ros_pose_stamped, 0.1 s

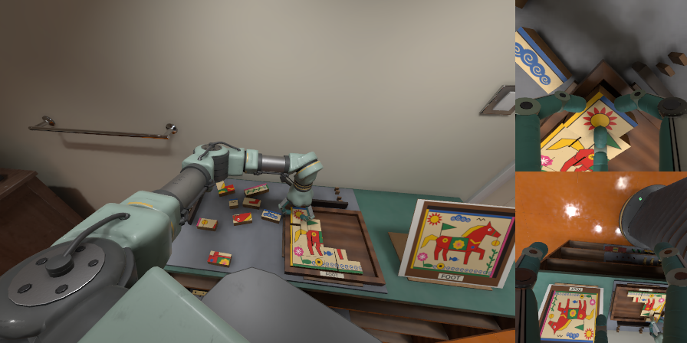R 266 -384 1098, 0 0 -100, 0 100 0, 142, tips 0 -82 147, 71 41 147, -71 41 147. L 540 140 810, 0 0 -100, 99 15 0, 40, tips 0 27 133, 24 -15 133, -25 -16 134. Base. Camera 96 42 1419, 63 39 -68, 52 -85 0
right_pose: {position: {x: 0.2662, y: -0.3837, z: 1.0977}, orientation: {x: -0.002, y: -1.000, z: 0.000, w: 0.001}}
right_gripper: {position: 0.1421}
right_thumb: {thumb_x: 0.0000, thumb_y: -0.0818, thumb_z: 0.1467}
right_index: {index_x: 0.0707, index_y: 0.0408, index_z: 0.1467}
right_middle: {middle_x: -0.0707, middle_y: 0.0408, middle_z: 0.1467}
left_pose: {position: {x: 0.5396, y: 0.1402, z: 0.8103}, orientation: {x: 0.653, y: 0.757, z: 0.001, w: 0.001}}
left_gripper: {position: 0.0404}
left_thumb: {thumb_x: 0.0000, thumb_y: 0.0266, thumb_z: 0.1328}
left_index: {index_x: 0.0237, index_y: -0.0154, index_z: 0.1330}
left_middle: {middle_x: -0.0253, middle_y: -0.0156, middle_z: 0.1336}
base: {forward: 0.0000, left: 0.0000, turn_left: 0.000}

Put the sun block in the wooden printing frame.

right_pose: {position: {x: 0.2661, y: -0.3836, z: 1.0978}, orientation: {x: -0.002, y: -1.000, z: -0.001, w: 0.001}}
left_pose: {position: {x: 0.5374, y: 0.1409, z: 0.8070}, orientation: {x: 0.654, y: 0.757, z: 0.002, w: 0.001}}
left_gripper: {position: 0.0253}
left_thumb: {thumb_x: 0.0000, thumb_y: 0.0197, thumb_z: 0.1298}
left_index: {index_x: 0.0156, index_y: -0.0104, index_z: 0.1299}
left_middle: {middle_x: -0.0154, middle_y: -0.0105, middle_z: 0.1286}
